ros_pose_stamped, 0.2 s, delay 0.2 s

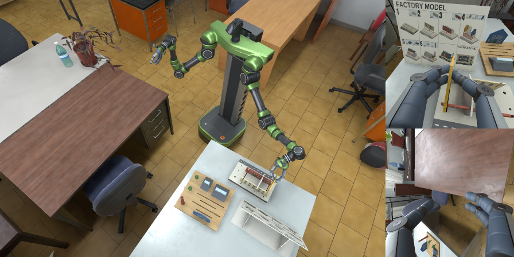R 483 -468 1158, 70 -9 -71, -69 -32 -65, 60, tips 0 -39 145, 12 38 146, -12 38 146. L 511 832 962, 80 28 -53, 30 -95 -5, 0, tips 0 9 144, 12 -6 146, -12 -7 146. Base. Camera 1266 831 2386, -38 -40 -84, -72 69 -1
right_pose: {position: {x: 0.4833, y: -0.4684, z: 1.1578}, orientation: {x: -0.742, y: 0.550, z: -0.334, w: 0.189}}
right_gripper: {position: 0.0595}
right_thumb: {thumb_x: 0.0000, thumb_y: -0.0389, thumb_z: 0.1450}
right_index: {index_x: 0.0115, index_y: 0.0377, index_z: 0.1464}
right_middle: {middle_x: -0.0115, middle_y: 0.0377, middle_z: 0.1464}
left_pose: {position: {x: 0.5107, y: 0.8321, z: 0.9618}, orientation: {x: -0.865, y: -0.123, z: -0.477, w: 0.096}}
left_gripper: {position: 0.0000}
left_thumb: {thumb_x: 0.0000, thumb_y: 0.0093, thumb_z: 0.1442}
left_index: {index_x: 0.0115, index_y: -0.0057, index_z: 0.1464}
left_middle: {middle_x: -0.0115, middle_y: -0.0066, middle_z: 0.1460}
base: {forward: 0.0000, left: 0.0000, turn_left: 0.000}

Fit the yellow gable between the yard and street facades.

right_pose: {position: {x: 0.4832, y: -0.4685, z: 1.1578}, orientation: {x: -0.742, y: 0.550, z: -0.334, w: 0.189}}
right_gripper: {position: 0.0600}
right_thumb: {thumb_x: 0.0000, thumb_y: -0.0392, thumb_z: 0.1450}
right_index: {index_x: 0.0115, index_y: 0.0376, index_z: 0.1465}
right_middle: {middle_x: -0.0115, middle_y: 0.0376, middle_z: 0.1465}
left_pose: {position: {x: 0.5119, y: 0.8332, z: 0.9502}, orientation: {x: -0.862, y: -0.133, z: -0.481, w: 0.093}}
left_thumb: {thumb_x: 0.0000, thumb_y: -0.0139, thumb_z: 0.1321}
left_index: {index_x: 0.0115, index_y: 0.0211, index_z: 0.1295}
left_middle: {middle_x: -0.0115, middle_y: 0.0182, middle_z: 0.1311}
